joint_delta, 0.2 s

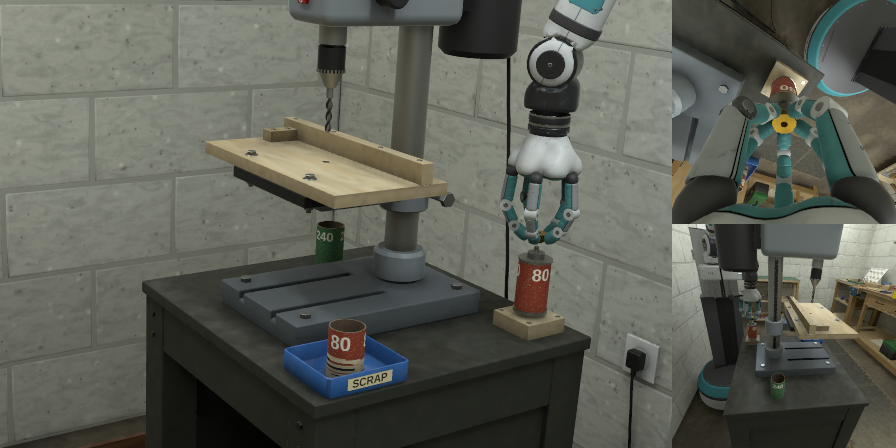R joints -16 32 126 0 22 -123, 451 111 154, -1 -1 -100, -75 66 0, 24, tips 0 -19 146, 19 -6 145, 11 16 146, -12 17 145, -18 -6 146. Torso joints 780. Camera -208 1484 575, 58 -77 -28, -79 -61 5

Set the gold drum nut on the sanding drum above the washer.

R503504503512488485486t500510495i489505494m490489492r508491494l514503492
